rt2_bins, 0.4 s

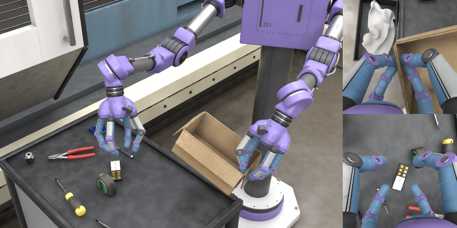R 810 -491 1018, 38 17 -91, 2 -98 -18, 78, tips 0 -49 179, 49 0 179, 0 49 179, -49 0 179. L 885 -60 1058, 47 -40 -78, 16 -83 53, 13, tips 0 14 174, 13 -9 175, 2 -18 173, -12 7 174. Camera 1859 -53 1950, -79 -20 -58, -24 97 -1

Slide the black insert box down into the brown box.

0 131 115 117 150 130 75 153 128 128 128 128 128 128 128 128 128 128 128 128 128 128 128 128 128 128 255 128 128 128 128 128 128 128 128 128 128 128 128
